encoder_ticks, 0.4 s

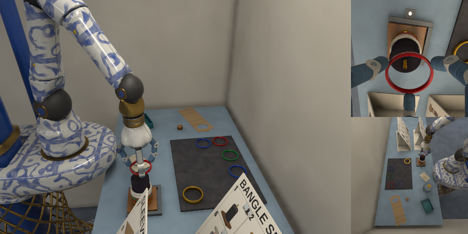R joints 23 6 -6 135 1 37 -8, 332 -149 163, 3 -1 -100, 93 -38 3, 64, tips 0 -40 146, 34 20 146, -35 20 146. Torso joints 532. Base. Camera 395 -754 673, 7 86 -50, 100 -9 -2
2309,2116,1977,3585,2064,2472,1955,64,0,-40,146,34,20,146,-35,20,146,532,0,0,2048

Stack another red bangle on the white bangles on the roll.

2313,2157,1975,3605,2069,2421,1948,49,0,-38,146,31,18,146,-32,18,146,532,0,0,2048
